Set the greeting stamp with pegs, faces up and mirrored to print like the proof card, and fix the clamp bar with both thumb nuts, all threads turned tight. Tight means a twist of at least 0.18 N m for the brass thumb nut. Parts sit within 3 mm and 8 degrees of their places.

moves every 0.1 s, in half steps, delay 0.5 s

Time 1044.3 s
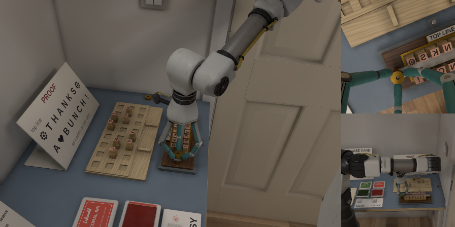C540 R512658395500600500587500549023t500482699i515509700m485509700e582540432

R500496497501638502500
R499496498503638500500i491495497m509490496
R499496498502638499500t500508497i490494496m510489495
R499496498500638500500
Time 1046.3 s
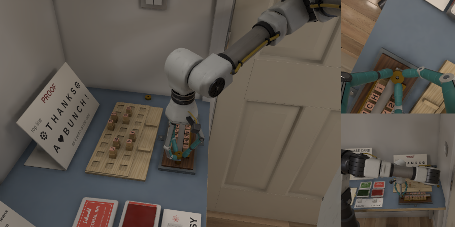C540 R511658395500600499406500534020t500482699i513508699m486508699e590553429

R502496496500638500500
R502496496500636500500i492494497e510508497
R500496494500616500500
R499496496500590500500
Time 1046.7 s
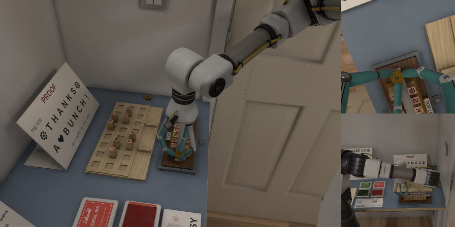C540 R511658395500600499463500593020t500482699i513508699m486508699e591555428

R499496496500552500500
R500496497501524502500
hold
Ri493494497m510488495
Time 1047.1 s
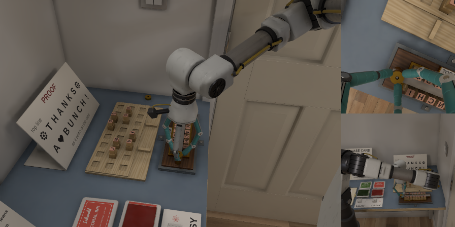C540 R512658395500600499534501594020t500482699i513508699m485508699e593558427

hold
Rt500507498i495495498m508491496
Rt500502499i498499499m503497499
Rt500499500i500501500m499500500
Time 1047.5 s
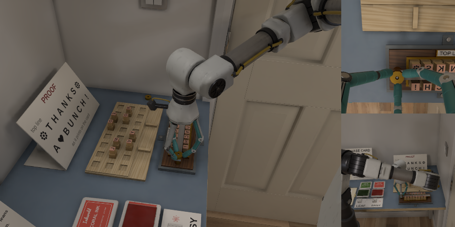C540 R512658395499600500561501579020t500482699i513508699m485508699e593559427

Rt500499500i501501500m499501500
Rt500498500i502501500m498501500
Rt500498500i502501500m498501500
hold
Rt500501500i502501500m498501500
R500496497502496499500t500501500i503501500
R500492497502478499500
R500488497500452500500i503501500
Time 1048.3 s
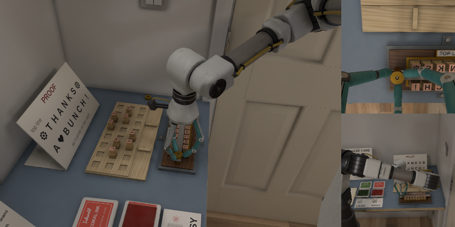C540 R511658395499600500561501579025t500480699i514509699m483509700e593558427

R500488497500416500500
R502490496500386500500t500499500
R500494497500368500500e495480507
R500496497500362500500i501500501
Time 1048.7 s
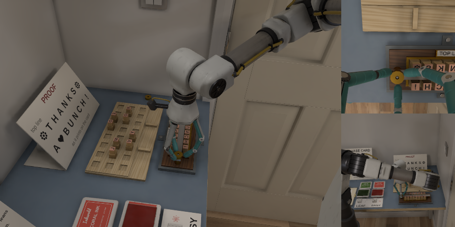C540 R512658395499600500560500580027t500480699i516510699m481510700e593558427

R500498497500362500500t500499501
R502498496499362498500
R502498496499362498500e494482505
R500498497500362500500
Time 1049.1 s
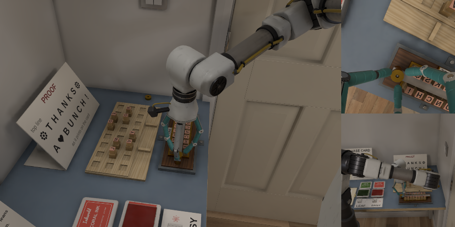C540 R511656395499600500512500599030t500479699i518511699m481510700e593557427

R499496498500362500500
R500498497500362500500
R500498497500362500500e495486504
R500498497500362500500
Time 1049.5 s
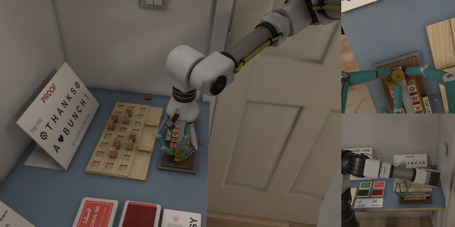C540 R512656394500600499434500575031t500478700i519511700m481510700e591555428

R500498497500362500500
R502496496500362500500e495484504
R502496496500362500500
R500496497500362500500
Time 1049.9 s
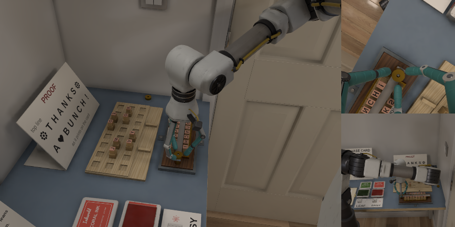C540 R511656394500600500400500490031t500478700i519511700m481510700e589552429

R500498497500362500500e495484504
R500498497500362500500
R500498497500360500500
R502498496500360500500e495482504
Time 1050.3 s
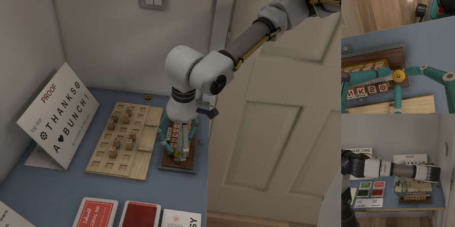C540 R512656394500600500433500426031t500478700i519511700m481510700e588550430

R502498496500362500500
R500498497500362500500
R500498497500362500500
R500498497500362500500e498480504
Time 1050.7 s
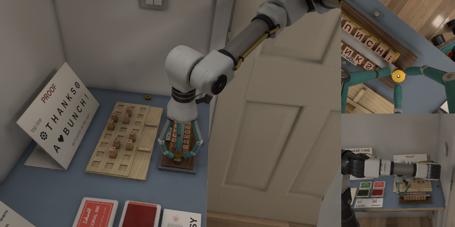C540 R511656394500600500510500401031t500478700i519511700m481510700e587547430

R500496497498362501500
R500498497500366500500
R502504499500384500500
R502510499500410500500
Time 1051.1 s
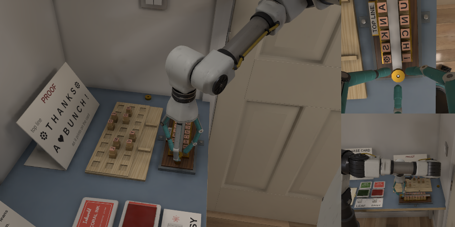C540 R512657394500600500587500451031t500478700i519511700m481510700e585544431

R502508499500448500500
R502504496500476500500
hold
hold
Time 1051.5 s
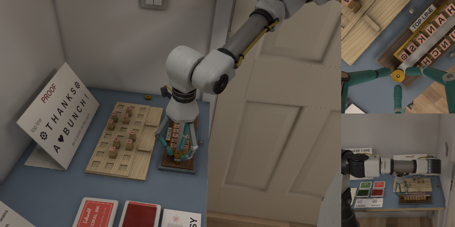C540 R511657394500600500596500528031t500478700i519511700m481510700e583542431

hold
Rt500504500i497499500m503499500
Rt500506500i495497500m505498500
Rt500506500m505497500
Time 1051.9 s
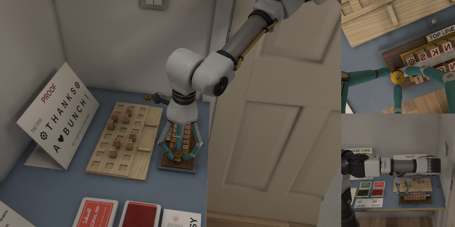C540 R512658394500600500587500550031t500478700i519511700m481510700e583541431

Rt500501500i495497500m505497500
Rt500503499i498499499m502499499
Rt500507497i493496497m507496497
Rt500512496i488493495m512493495
Ri487493495m513493495
hold
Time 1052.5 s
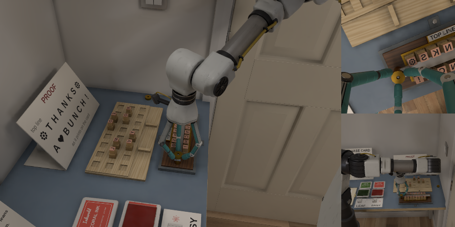C540 R512658394500600500587500550023t500482700i515509700m485509700e583541431

hold
R502496499500504500500
R502496499500524500500
R502496499500550500500e507502499
R500498497501584502500
R500496497501612502500
R500496497500630500500i487495496m512491495
R502496499500638500500e513514497
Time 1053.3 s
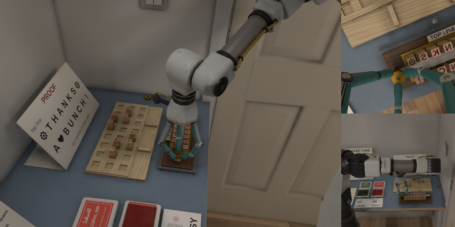C540 R512658394500600500587500549020t500484699i514508699m486508699e583542431

R500498497502638499500
R500496497502638499500
R500496497500638500500
R500496497500640500500i486495495m511490495e513512497
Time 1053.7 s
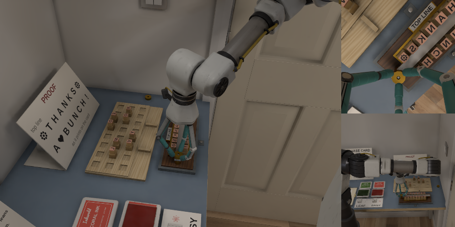C540 R511658394499600500600501498020t500484699i515507699m487509699e584543431

R500496497500640500500
R500496497502638499500
R500496497500638500500e510510497
R500496497500638500500
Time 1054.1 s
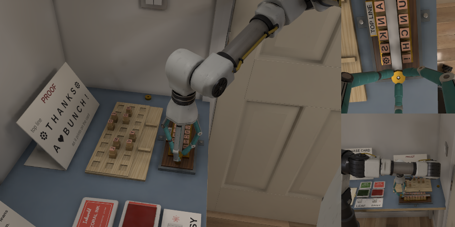C540 R512658394500600500566500424020t500484699i515508699m486509699e585546431

R500496497500638500500
R500496497502638499500
R500496497502640499500
R500496497503640500500e512506498
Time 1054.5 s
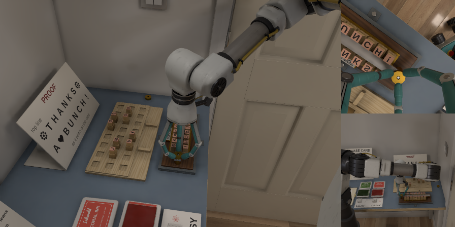C540 R512658394501600500487500401020t500484699i514508699m486508699e587549430

R500496497501638502500
R500496497501638502500
R500496497500638500500
R500496497500640500500
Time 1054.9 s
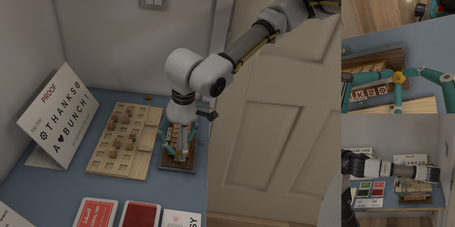C540 R512658394501600500412501453020t500484699i514508699m486508699e589552429

R500496497500640500500i486496495e513508497
R502496499500638500500
R502496499500638500500
R502496499500638500500
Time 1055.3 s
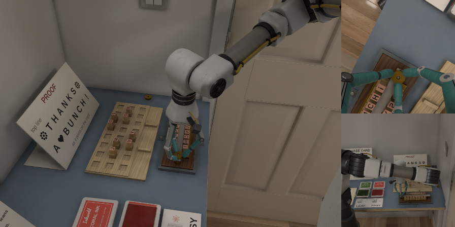C540 R512658394500600500403500524020t500484699i514508699m486508699e590553429

R502496499502640499500
R500496497502636499500e510508497
R500496497503616500500
R500496497501588502500
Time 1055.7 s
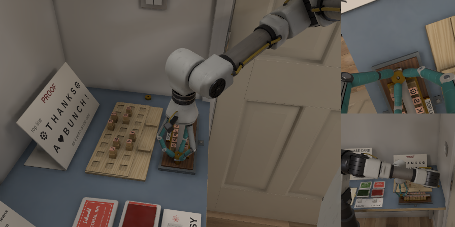C540 R512658394500600499463501593020t500484699i514508699m486508699e591556428

R500496497501552502500
R500496497500524500500
Ri488495496m513492495
hold
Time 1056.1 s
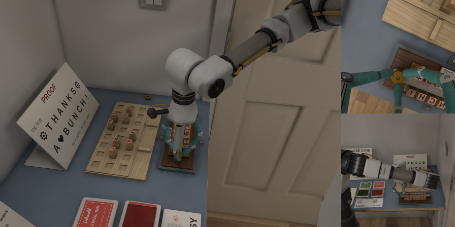C540 R512658394500600500542500591020t500484699i514508699m485508699e593559427

hold
Rt500505499i494497498m507496498
Rt500499500i499500500m500499500
Ri501501500m499500500
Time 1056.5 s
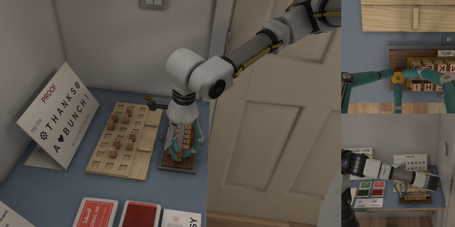C540 R512658394500600500562500579020t500484699i514509699m485508699e593560426

Rt500498500i501501500m499500500
R502496496t500498500i502501500m498501500
Rt500497500i502501500
Ri502501500m498501500
Rt500498500i502501500
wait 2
R500496497500488500500
R502492499500466500500i502500500
